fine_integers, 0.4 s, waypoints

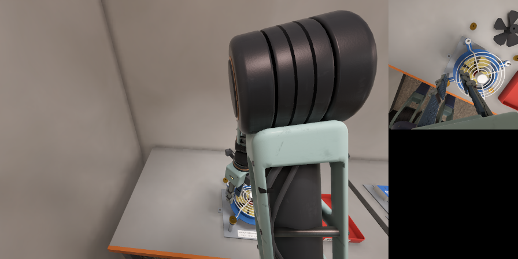R 390 23 982, 1 0 -100, 69 -72 0, 37. Base. Camera 7 144 1574, 81 9 -59, 11 -99 0
39030,2271,98160,-29166,-11673,-97,3712,0,0,0

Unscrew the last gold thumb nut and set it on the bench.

33167,2164,94890,-31402,1893,85,3713,-18,8,0
